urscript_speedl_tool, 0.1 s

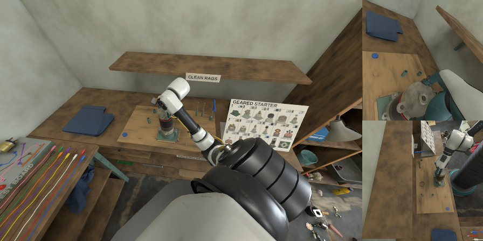R -89 476 471, -3 100 -2, -59 0 81, 75, tips 16 4 125, 24 95 127, 6 93 126, -10 43 56, -22 42 51. Base. Head -43 49. Camera 725, 0 76 65, 100 0 0

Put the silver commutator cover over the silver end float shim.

speedl(in_tool([-0.001, 0.007, 0.035, 0.00, 0.00, 0.00]), a=5)
rq_move(95)
set_thumb([0.000, 0.000, 0.000])
set_index([0.000, 0.000, 0.000])
set_middle([0.000, 0.000, 0.000])
set_ring([0.000, 0.000, 0.000])
set_little([0.000, 0.000, 0.000])
set_base([0.000, 0.000, 0.00])
set_head([0.00, 0.00])
